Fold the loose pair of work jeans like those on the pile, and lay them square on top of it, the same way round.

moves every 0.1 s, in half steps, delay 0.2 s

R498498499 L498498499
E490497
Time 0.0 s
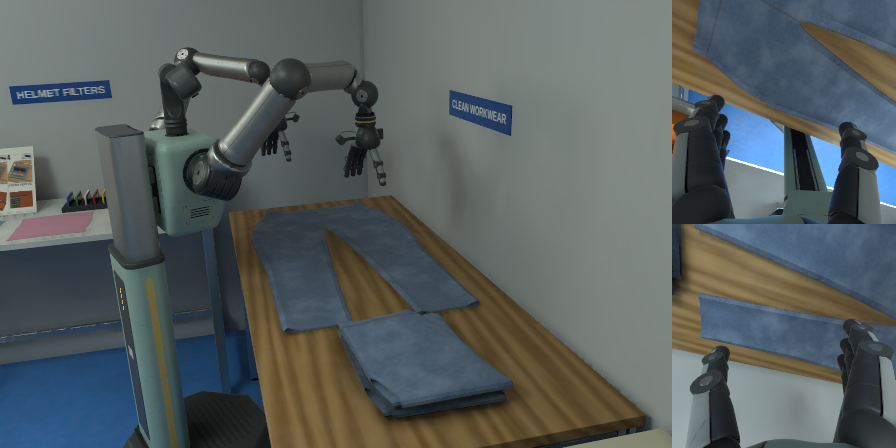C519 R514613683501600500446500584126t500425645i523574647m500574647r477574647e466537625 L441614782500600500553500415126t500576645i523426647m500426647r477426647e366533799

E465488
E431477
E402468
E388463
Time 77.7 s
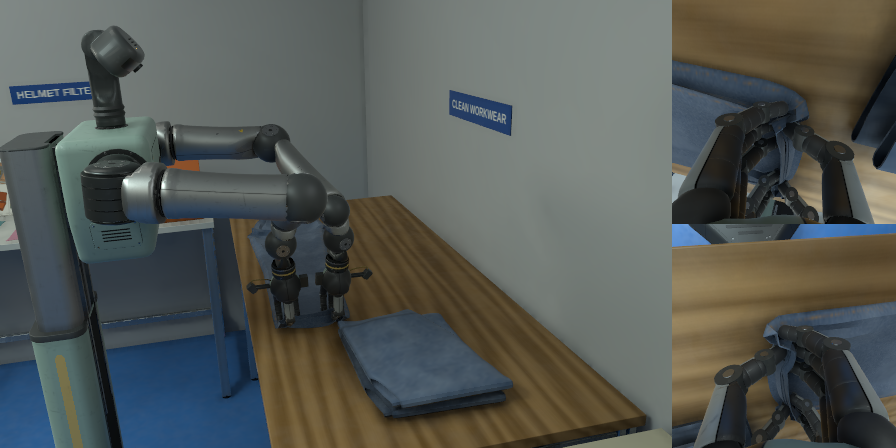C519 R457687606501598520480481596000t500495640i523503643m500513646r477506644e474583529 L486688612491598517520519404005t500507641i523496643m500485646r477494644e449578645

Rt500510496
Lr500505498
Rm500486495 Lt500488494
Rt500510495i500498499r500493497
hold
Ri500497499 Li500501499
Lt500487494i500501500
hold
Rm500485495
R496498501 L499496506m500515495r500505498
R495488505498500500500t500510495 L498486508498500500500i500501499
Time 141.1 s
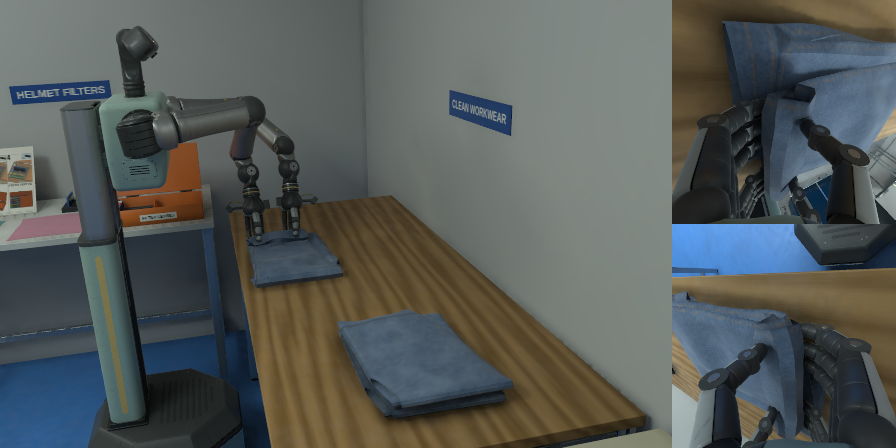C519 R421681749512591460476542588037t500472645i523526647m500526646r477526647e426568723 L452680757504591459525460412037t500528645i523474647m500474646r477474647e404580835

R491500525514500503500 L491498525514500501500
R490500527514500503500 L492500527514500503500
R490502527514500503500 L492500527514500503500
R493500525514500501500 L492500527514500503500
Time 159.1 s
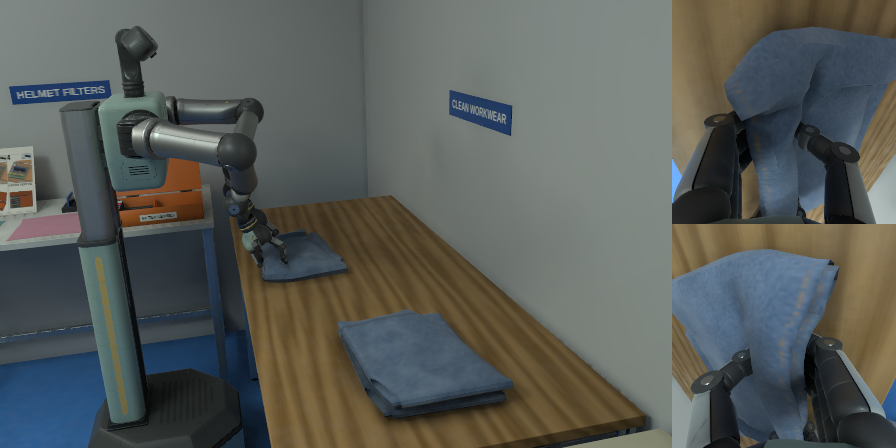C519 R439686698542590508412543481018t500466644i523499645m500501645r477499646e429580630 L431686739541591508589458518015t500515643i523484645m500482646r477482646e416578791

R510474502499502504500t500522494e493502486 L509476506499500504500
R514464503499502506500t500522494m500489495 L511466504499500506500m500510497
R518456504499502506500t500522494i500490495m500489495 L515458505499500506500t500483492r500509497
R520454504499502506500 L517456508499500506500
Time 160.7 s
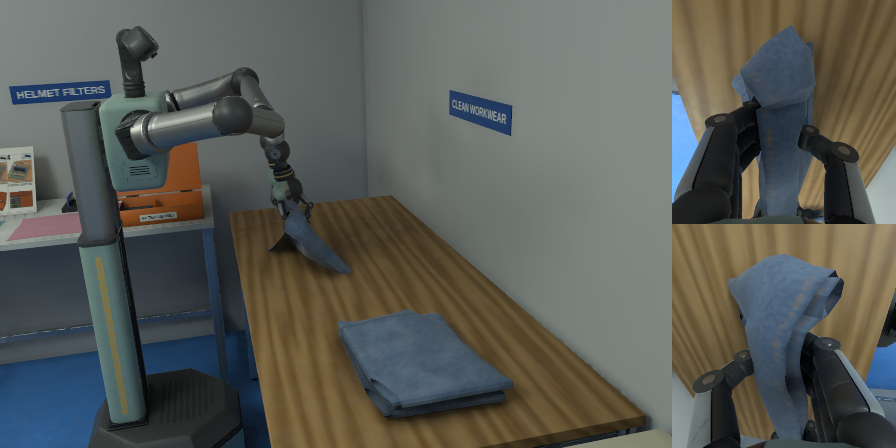C519 R460650702517598504403517481016t500468644i523499646m500501647r477498646e428557632 L452650743517598504597482519014t500514643i523485645m500483646r477483646e412552803

R520444504498500510500e498456528 L519446508498500510500i500508497m500511497r500510497
R516446503498500508500e497460526 L513448505498500510500
R514448503498502508500e496458528 L511452504498500510500e491476482
R514448503496502507500e498462530 L511452504498500508500t500482492e489466475
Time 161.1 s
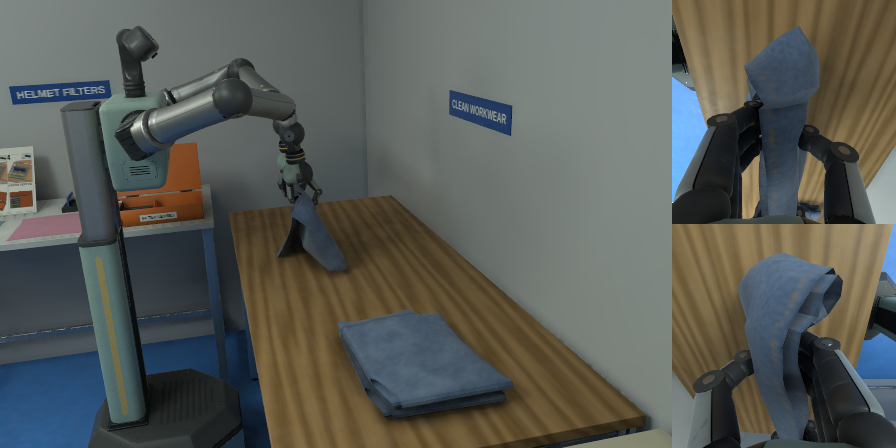C519 R465639703508600502402508481016t500468644i523499646m500502647r477498646e428547638 L457639744508600502598492519014t500514643i523485646m500483646r477483646e410544801

R512450502496500507500e498464532 L511452506498500508500i500509497e489470475
R510452502498500508500e494460531 L509454506498498508500
R507452504498502508500e494464531 L507456506498498508500
R505454503498502508500 L505456503498500508500m500512496e491482472
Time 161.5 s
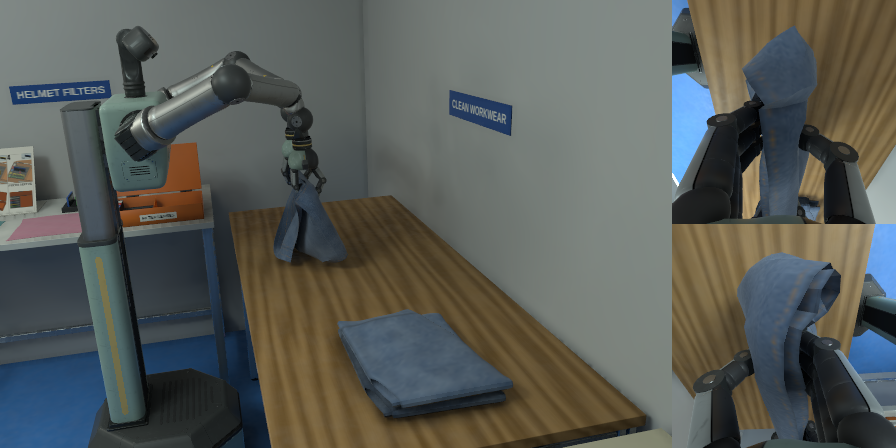C519 R468630703501600501402501480016t500468644i523499646m500502647r477498646e426539643 L460630745501600500598499519014t500514643i523485646m500483646r477483646e407538797

R502462500499500506500m500487494 L501464504498500508500e490480471
R500472500499500504500e498482522 L499472504e493482476
R498482500498502502500e498484520 L498484502500500502500
hold
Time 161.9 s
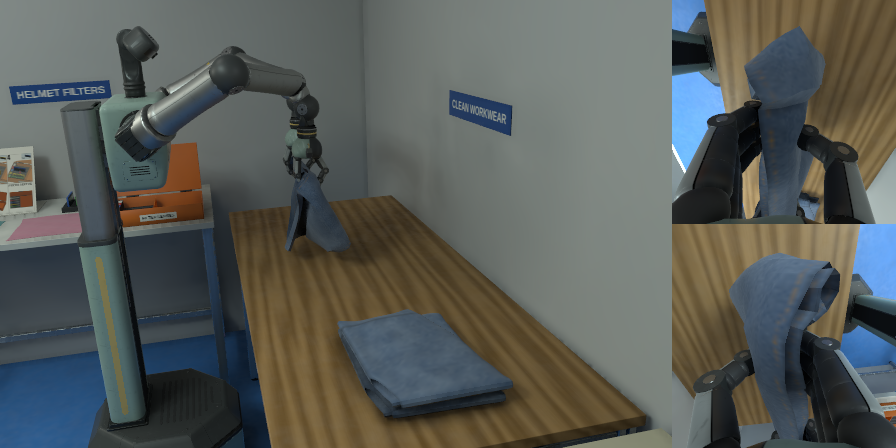C519 R469622704496600500402496480016t500468644i523499646m500502647r477498646e425533648 L461622745495600499598505520013t500514643i523485646m500483646r477483646e405534792

hold
hold
hold
hold
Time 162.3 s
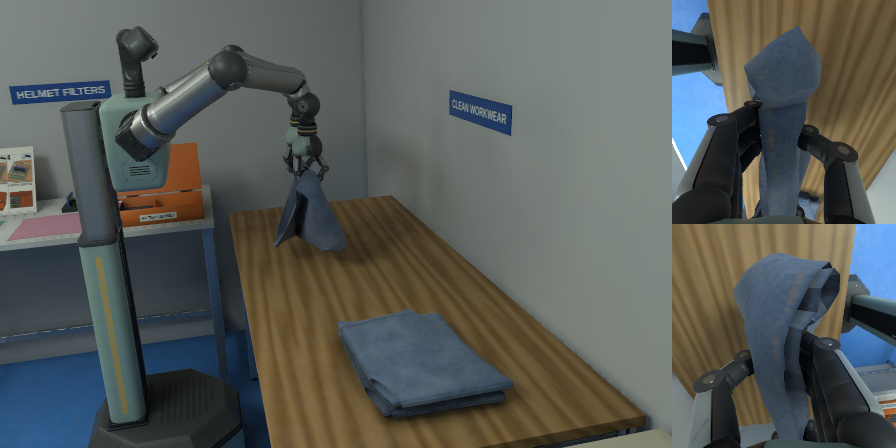C519 R469621704495600499402495481016t500468644i523499646m500502647r477498646e424531650 L461621745495600499598505519013t500514643i523485646m500483646r477483646e405532791

hold
hold
hold
hold
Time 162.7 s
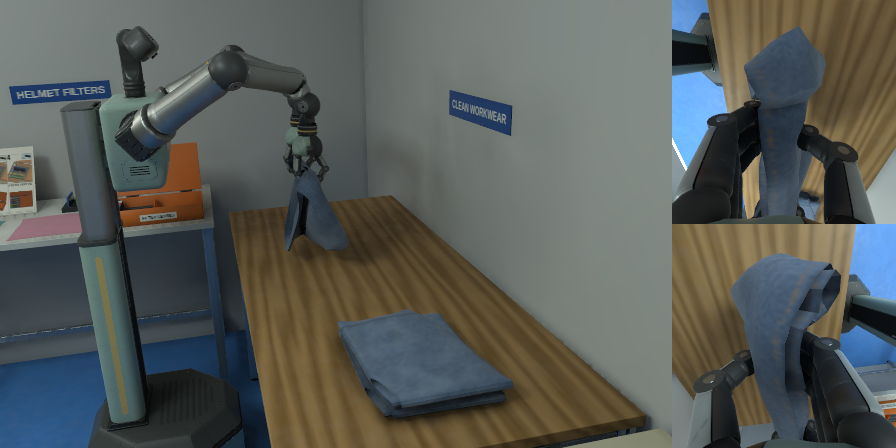C519 R469621704495600499402495481016t500468644i523499646m500502647r477498646e424531650 L461621745495600499598505519013t500514643i523485646m500483646r477483646e405532791

hold
hold
hold
hold
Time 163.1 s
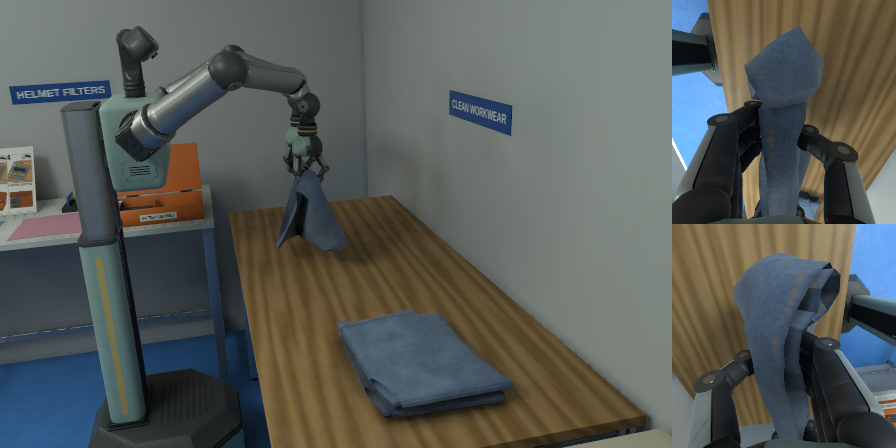C519 R469621704495600499402495481016t500468644i523499646m500502647r477498646e424531650 L461621745495600499598505519013t500514643i523485646m500483646r477483646e405532791

hold
hold
hold
hold
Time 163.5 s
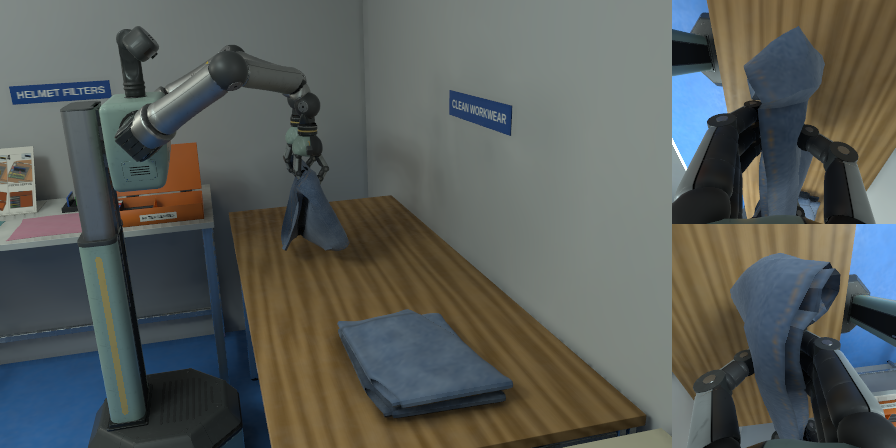C519 R469621704495600499402495481016t500468644i523499646m500502647r477498646e424531650 L461621745495600499598505519013t500514643i523485646m500483646r477483646e405532791

hold
hold
hold
hold
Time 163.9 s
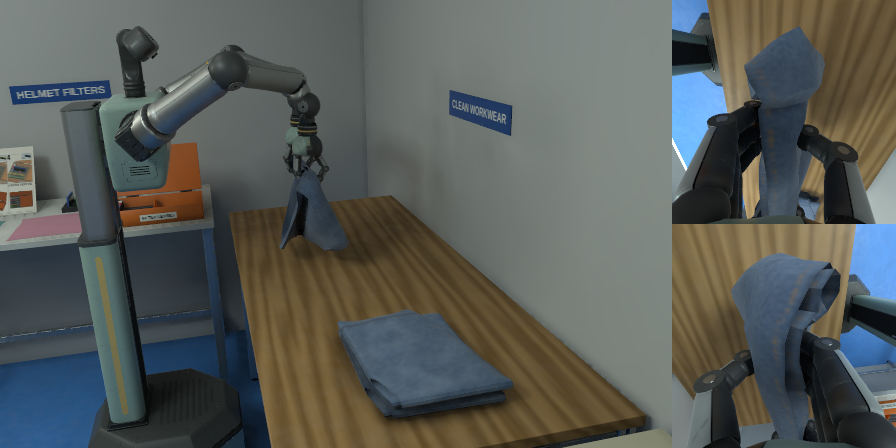C519 R469621704495600499402495481016t500468644i523499646m500502647r477498646e424531650 L461621745495600499598505519013t500514643i523485646m500483646r477483646e405532791

hold
hold
hold
hold
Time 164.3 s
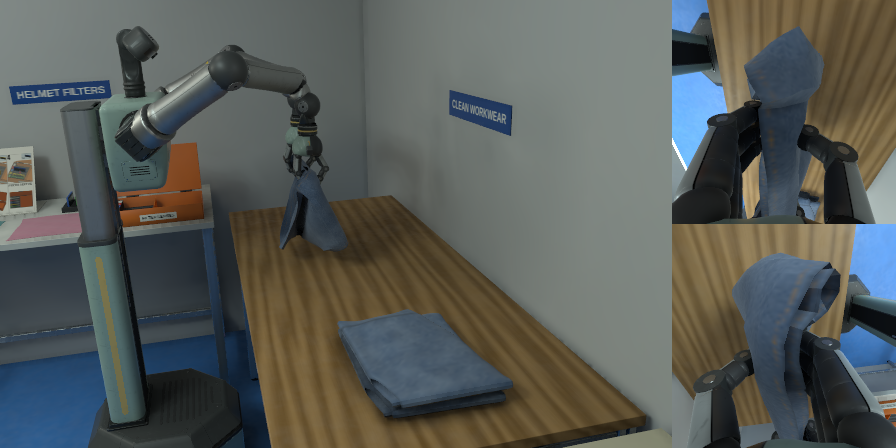C519 R469621704495600499402495481016t500468644i523499646m500502647r477498646e424531650 L461621745495600499598505519013t500514643i523485646m500483646r477483646e405532791

hold
hold
hold
hold
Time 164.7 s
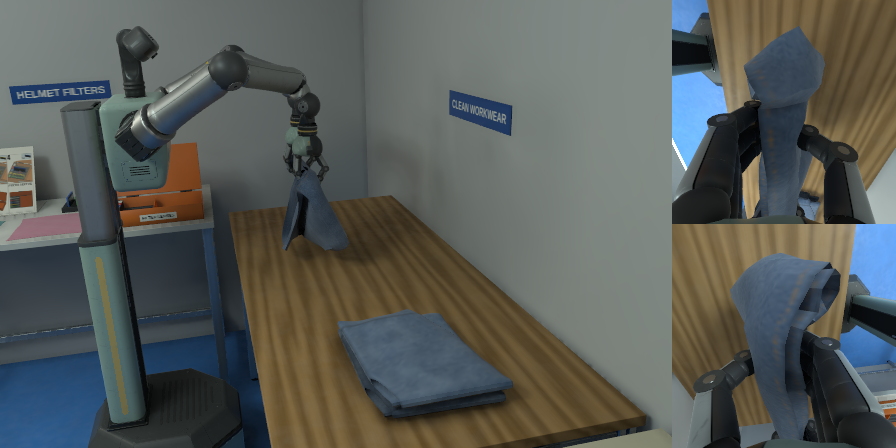C519 R469621704495600499402495481016t500468644i523499646m500502647r477498646e424531650 L461621745495600499598505519013t500514643i523485646m500483646r477483646e405532791

hold
hold
hold
hold
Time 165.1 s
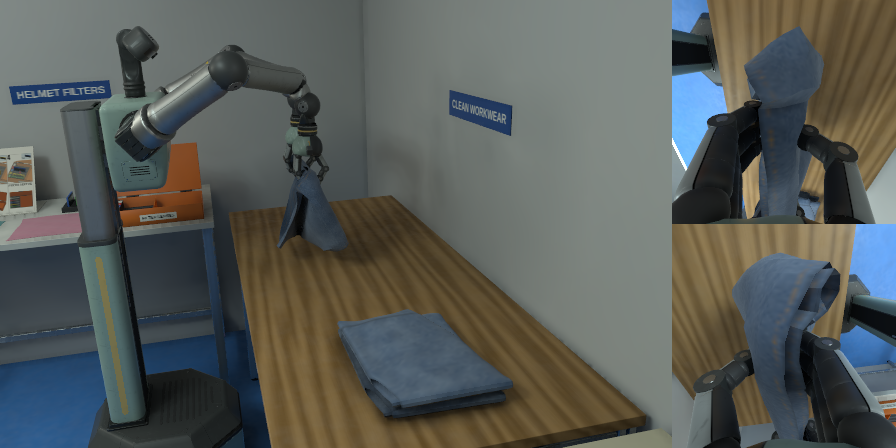C519 R469621704495600499402495481016t500468644i523499646m500502647r477498646e424531650 L461621745495600499598505519013t500514643i523485646m500483646r477483646e405532791

hold
hold
hold
hold
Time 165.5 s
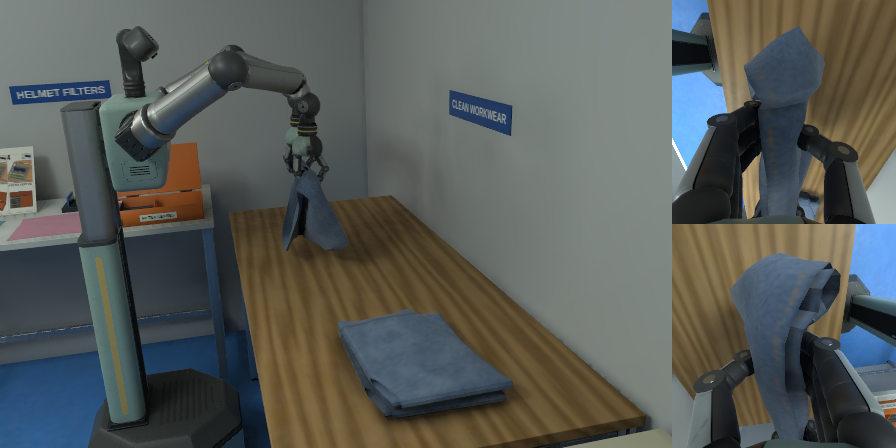C519 R469621704495600499402495481016t500468644i523499646m500502647r477498646e424531650 L461621745495600499598505519013t500514643i523485646m500483646r477483646e405532791

hold
hold
hold
hold
